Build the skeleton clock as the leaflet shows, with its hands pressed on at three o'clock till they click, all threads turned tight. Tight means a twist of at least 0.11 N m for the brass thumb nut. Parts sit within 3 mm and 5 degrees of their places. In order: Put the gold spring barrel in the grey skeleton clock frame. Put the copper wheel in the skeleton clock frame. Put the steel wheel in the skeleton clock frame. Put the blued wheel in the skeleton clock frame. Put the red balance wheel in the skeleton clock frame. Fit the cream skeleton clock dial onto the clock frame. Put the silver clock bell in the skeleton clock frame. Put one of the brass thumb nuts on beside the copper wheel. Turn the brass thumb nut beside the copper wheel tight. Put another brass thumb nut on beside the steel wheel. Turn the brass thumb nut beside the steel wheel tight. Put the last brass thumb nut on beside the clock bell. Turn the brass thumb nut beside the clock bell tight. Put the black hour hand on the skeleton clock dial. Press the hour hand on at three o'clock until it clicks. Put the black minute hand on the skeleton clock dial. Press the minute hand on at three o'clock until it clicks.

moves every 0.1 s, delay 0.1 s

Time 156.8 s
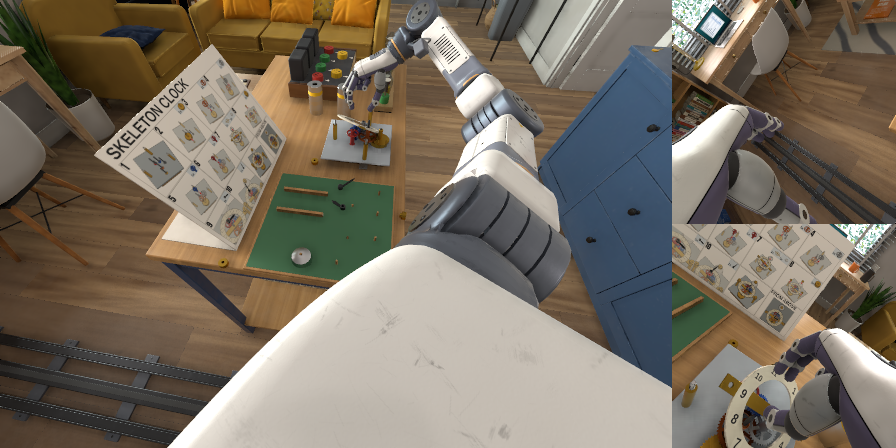C555 R518601417483598486402484506037t515521624i524572625m506574625r490540566l479540559e572571349 L381563276500600500578500438096t515512623i521394624m504394625r487393622l472396602e376544186 E448555

R508515510490501510500t500504500i500496500m500495500
R505516506491501509500t500504500i500496500m500496500l500500501
R503515503493500508500t500504499i500499500m500498499r500501500
R501509501496500504500t500502500i500499500m500499500
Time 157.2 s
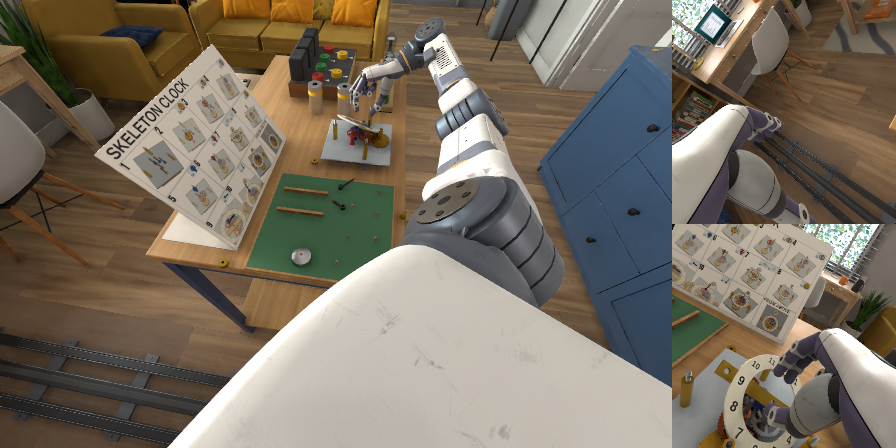C555 R520606420469591474405471510029t515525624i524569625m506568625r490540566l479539560e562574353 L381563276500600500578500438096t515512623i521394624m504394625r487393622l472396602e376544186 E448555

R500504500498500501500t500503500i500499500m500498500l500500499
Rt500498500i500501500m500501500l501500500
R500500500t500499500i500500501m500501500
Ri500499500m500501500
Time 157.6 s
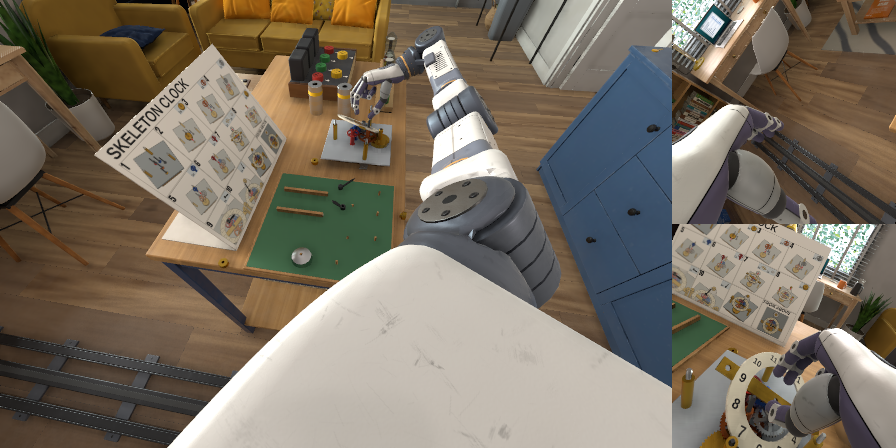C555 R520608420467590471406469511027t515526624i524568625m506568625r490541566l479539559e558573355 L381563276500600500578500438096t515512623i521394624m504394625r487393622l472396602e376544186 E448555

Ri500499500
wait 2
R500502500499500502500
R499505499498500503500
R497508498
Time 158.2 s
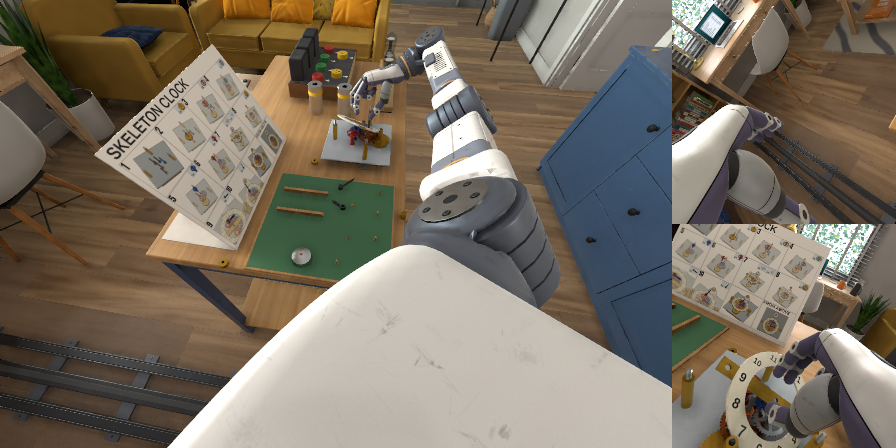C555 R520608420466589470406468511028t515526624i524568625m506568625r490541566l479539560e557573355 L381563276500600500578500438096t515512623i521394624m504394625r487393622l472396602e376544186 E448555

R496510497499500501500
R496511496
R496511496
R496509497
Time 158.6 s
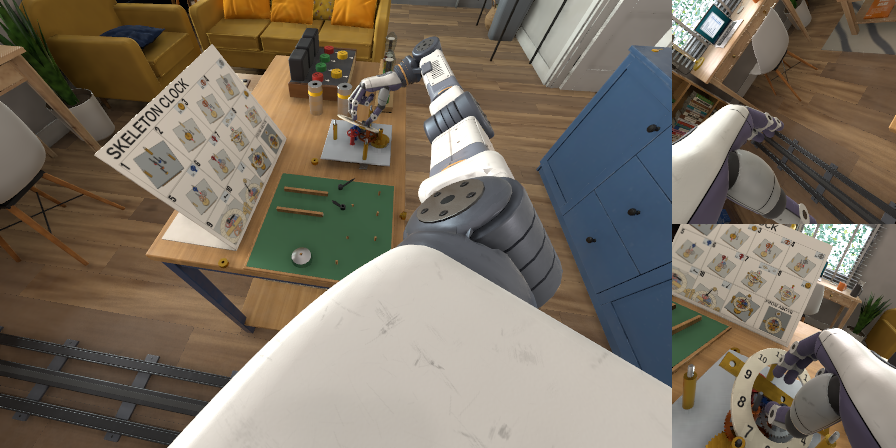C555 R519612419465588469407466512028t515526624i524568625m506568625r490541566l479539560e557575354 L381563276500600500578500438096t515512623i521394624m504394625r487393622l472396602e376544186 E448555

R497507498
R498505499
R499503499
hold
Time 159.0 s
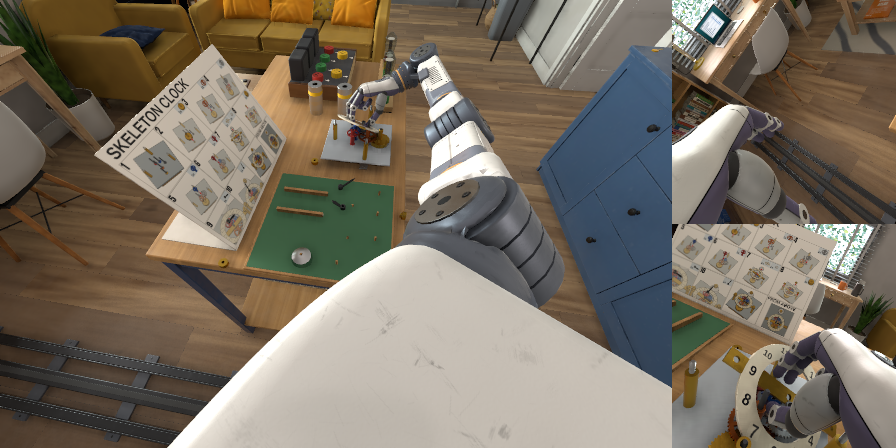C555 R518615418464588469407466512028t515526624i524568625m506568625r490541566l479539560e558578353 L381563276500600500578500438096t515512623i521394624m504394625r487393622l472396602e376544186 E448555

hold
R500500500
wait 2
R499500500t500504500i500495500m500495500
hold
Rt500504500i500495500m500495500
Rt500504500i500495500m500495500
